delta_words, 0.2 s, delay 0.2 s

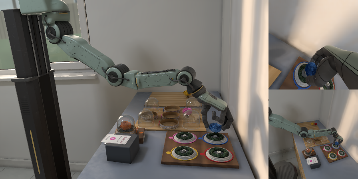R 330 464 975, 0 100 0, 95 0 -31, 51, tips 20 19 149, 31 88 150, 8 90 150, -13 50 71. Base. Camera 550, -2 27 96, 100 8 0

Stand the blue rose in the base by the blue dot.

R right 1 down 15 close 14t500506499i500498499m500497499r500500501 B500500500
